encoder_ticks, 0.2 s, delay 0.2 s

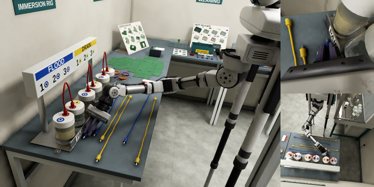R joints 32 59 -77 86 75 -56 134, 846 260 22, 27 66 -70, 96 -11 27, 14. Torso joints 687. Camera 484 960 668, 16 -86 -48, -97 -22 8
2409,2723,1168,3028,2898,1414,3577,14,687

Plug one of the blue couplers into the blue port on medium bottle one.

2408,2739,1185,3043,2903,1392,3595,0,687
